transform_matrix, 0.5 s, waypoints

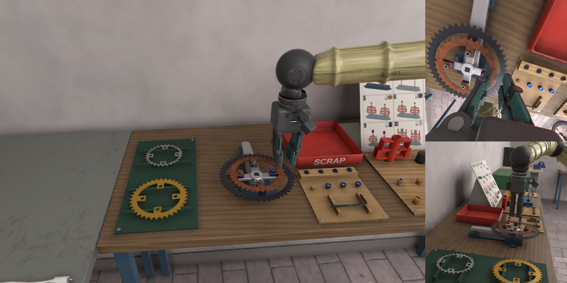R 671 -99 109, 0 -1 -100, -18 -98 1, 23. Camera 119 229 558, 81 -20 -55, -25 -97 -2
matrix: 0.983 -0.184 -0.003 0.671 -0.184 -0.983 -0.007 -0.099 -0.002 0.007 -1.000 0.109; gripper: 0.023

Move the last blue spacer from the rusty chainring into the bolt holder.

matrix: 0.983 -0.184 0.003 0.679 -0.184 -0.983 -0.004 -0.072 0.004 0.003 -1.000 0.104
